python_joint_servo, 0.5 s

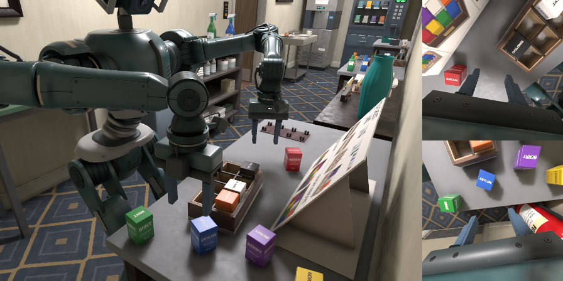R joints 115 54 -114 100 -76 84 -53, 468 -280 176, 1 0 -100, 99 10 1, 64. L joints 105 35 -106 104 -80 80 6, 448 125 140, 1 0 -100, -87 -49 -1, 53. Torso joints 356. Base. Camera 732 -622 516, -48 76 -44, 84 55 2
right.servo_j([2.008, 0.936, -1.986, 1.743, -1.334, 1.469, -0.933])
right.gripper.move(0.064)
left.servo_j([1.836, 0.603, -1.850, 1.809, -1.397, 1.393, 0.106])
left.gripper.move(0.053)
torso.move(0.356)
base.move(0.000, 0.000, 0.000)

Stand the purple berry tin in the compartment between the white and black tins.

right.servo_j([1.968, 0.773, -2.027, 1.600, -1.292, 1.392, -0.248])
left.servo_j([1.904, 0.952, -1.896, 1.884, -1.410, 1.466, 0.042])
